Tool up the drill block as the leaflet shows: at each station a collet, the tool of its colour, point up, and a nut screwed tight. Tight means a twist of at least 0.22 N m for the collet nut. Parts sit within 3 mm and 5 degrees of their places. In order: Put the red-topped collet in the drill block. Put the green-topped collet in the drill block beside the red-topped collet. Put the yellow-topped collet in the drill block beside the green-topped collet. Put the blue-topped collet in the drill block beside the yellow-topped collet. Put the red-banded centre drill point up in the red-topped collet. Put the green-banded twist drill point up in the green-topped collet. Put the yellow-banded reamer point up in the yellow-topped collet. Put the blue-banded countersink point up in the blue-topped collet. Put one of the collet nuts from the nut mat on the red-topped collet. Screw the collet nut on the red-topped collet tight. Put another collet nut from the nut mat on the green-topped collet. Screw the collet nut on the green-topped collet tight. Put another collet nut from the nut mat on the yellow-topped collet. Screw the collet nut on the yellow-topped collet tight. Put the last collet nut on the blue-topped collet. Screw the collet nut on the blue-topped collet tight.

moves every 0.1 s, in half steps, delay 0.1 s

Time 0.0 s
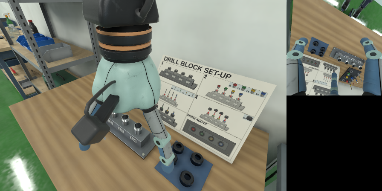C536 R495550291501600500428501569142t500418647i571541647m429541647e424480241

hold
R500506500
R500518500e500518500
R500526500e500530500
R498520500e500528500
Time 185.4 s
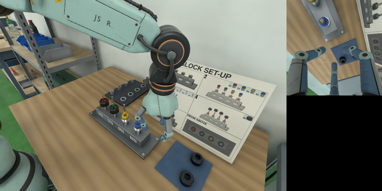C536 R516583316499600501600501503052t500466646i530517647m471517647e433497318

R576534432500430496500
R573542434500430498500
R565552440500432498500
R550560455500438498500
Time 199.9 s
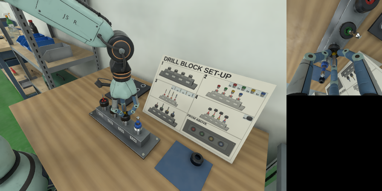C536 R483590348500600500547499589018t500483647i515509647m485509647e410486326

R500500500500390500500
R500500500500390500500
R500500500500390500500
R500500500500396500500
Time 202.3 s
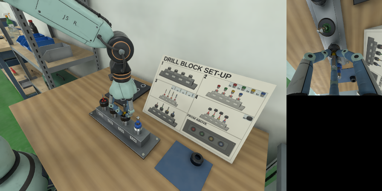C536 R483590348501600500600500492017t500482647i513508646m485508646e410486326

R500512502500614502500
R500512502500614500500i505504502
R500512502500612500500i505504502m497500502
R500512502500612502500t500502499
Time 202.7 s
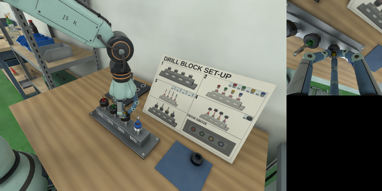C536 R483590348501600500562499421018t500482646i514509646m485509646e410486326

R500512502500614502500
R500512502500612500500i505503502
R500512502500612500500
R502512502500612500500t500499501
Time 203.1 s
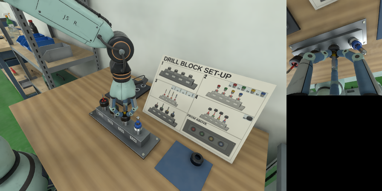C536 R483590348500600500483500401017t500484646i514509646m486510646e410486326

R502512502500612500500i505503503m496498502
R502512502500612500500
R502510502500604500500
R502506502500566500500i506502503m495497502
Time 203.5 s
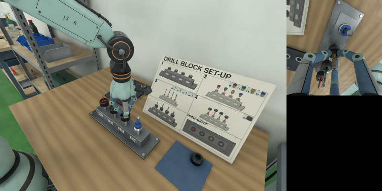C536 R483590348500600500417500444018t500483647i514509646m486510647e410486326

R500500500500518500500
R500500500500460500500
R500502500500414500500
R500502500500392500500i498499499
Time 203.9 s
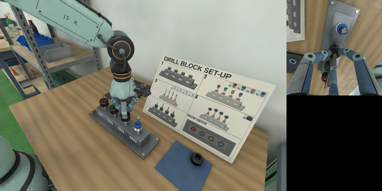C536 R483590348500600500432500427023t500483647i520511649m482505648e410486326

R500502500500390500500i496498498
R500502498502390500500i496498498m500502500
R500502498502388500500m501502500
R500502500502390500500m501503500
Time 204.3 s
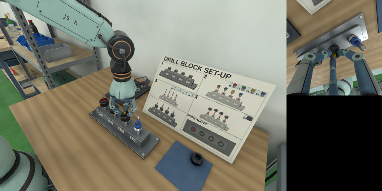C536 R483590348500600500507500400020t500483647i516509647m482505647e410486326

R500500500500390500500m501504500
R500500500500390500500m502504500
R500500500502388500500m502503500
R500500500502388500500m501500499
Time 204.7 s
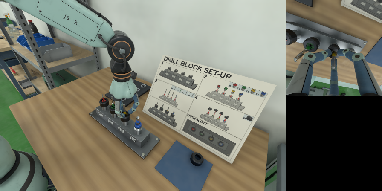C536 R483590348500600500578500438020t500483647i516509647m484510647e410486326

R500500500502388500500
R500502500500390500500
R500502500500390500500
R500500500500390500500
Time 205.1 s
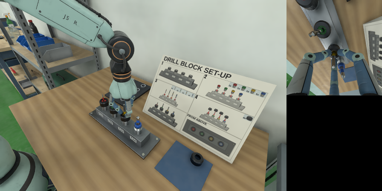C536 R483590348500600500599500515019t500483647i516510647m485509646e410486326

R500500500502390500500i499499499
R500500500502388500500
R500500500500390500500
R500500500500390500500
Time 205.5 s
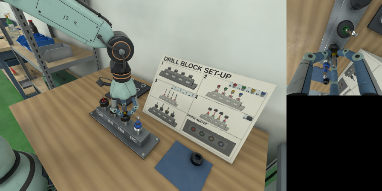C536 R483590348500600500556500583019t500483647i515509646m485509646e410486326

R500500500500390500500
R500500500500390500500
R500500500500390500500
R500500500502388500500
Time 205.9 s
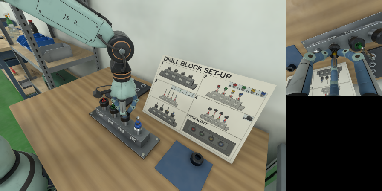C536 R483590348500600500477500597018t500483647i515509646m485509646e410486326

R500500500502398500500
R500500500500436500500
hold
hold
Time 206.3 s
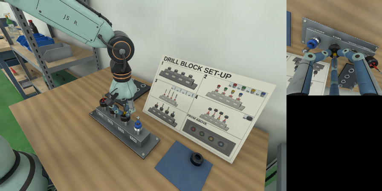C536 R483590348500600500433500574018t500483647i515509646m485509646e410486326

hold
R500506500500500500500
R500512500500508500500
R500512500500546500500
R500510498500586500500i500501501m500500501
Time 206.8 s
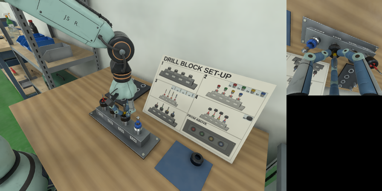C536 R483590348500600500438500578018t500483647i515508646m485509646e410486326

R500510498498608500500
R500510500498612502500m499500502
R500510500498612502500i500502502
R500510500498614500500i501503502
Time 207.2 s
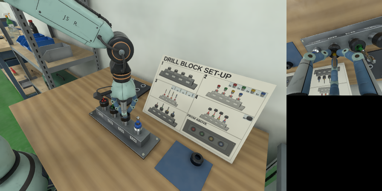C536 R483590348500600500511500599017t500482647i514507646m486509646e410486326

R500510500498612500500
R500512500500612502500m498500502
R500512500500612502500t500501499i502504502m497500502
R500512500500614502500i502505502
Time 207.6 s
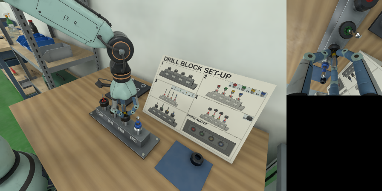C536 R483590348500600500580499559017t500482647i514506646m486508646e410486326

R500512502498612500500t500502499
R500512502498612502500i502506502
R500512502500612502500i503506502m497501502
R500512502500612500500t500502500i503506502
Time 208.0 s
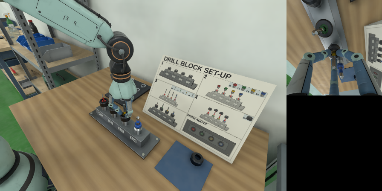C536 R483590348500600500598500481017t500482646i514507646m485508646e410486326

R500512502500612500500i503506502
R502512502500612500500
R502512500500614500500i504505502m497500502
R502512500500612500500
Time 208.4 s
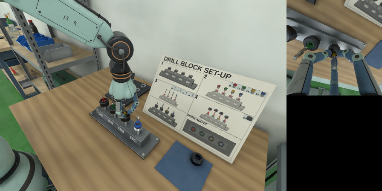C536 R483590348500600499553499415018t500483647i514509646m485509647e410486326

R502512500502614500500
R502512500500612500500
R502512500500612500500i505503503
R502512502500612500500
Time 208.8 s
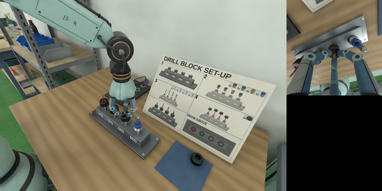C536 R483590348500600500474500404018t500483647i514510646m485509647e410486326

R502512500500612500500m498499502
R502512500500604500500t500499500i505502502
R502506500500566500500
R502502502500518500500i506501502m497498501
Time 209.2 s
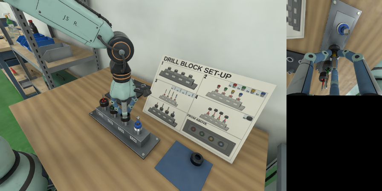C536 R483590348500600500414500449018t500484647i514510647m485510647e410486326

R502500502500460500500i504501501
R500500500500414500500i498498499m497498500
R500502500500394498500i496498498m499499500
R500502500502390498500
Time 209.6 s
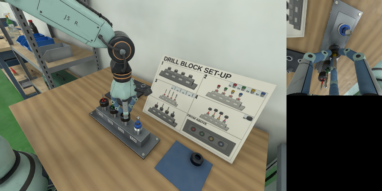C536 R483590348500600500440500420021t500483647i518511648m483507647e410486326

R500500500502388500500m501501500
R500500498500390500500i499499500m501502500
R500502500500392500500m501502500
R500500500500390500500m501501499
